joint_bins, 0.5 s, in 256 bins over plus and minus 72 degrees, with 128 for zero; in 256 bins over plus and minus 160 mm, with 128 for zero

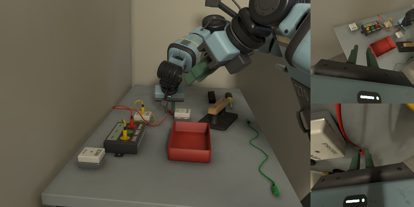R joints 129 29 -124 94 -95 91 -29, 528 -288 16, 0 -54 -84, 100 1 -1, 15. L joints 99 78 -43 126 -82 69 11, 465 283 272, 57 -48 -67, -64 -77 1, 26. Torso joints 420. Base. Camera 505 908 400, 7 -96 -29, -100 -7 1

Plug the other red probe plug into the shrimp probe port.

135 129 128 132 133 131 127 0 128 128 128 128 128 128 128 59 128 128 128 128
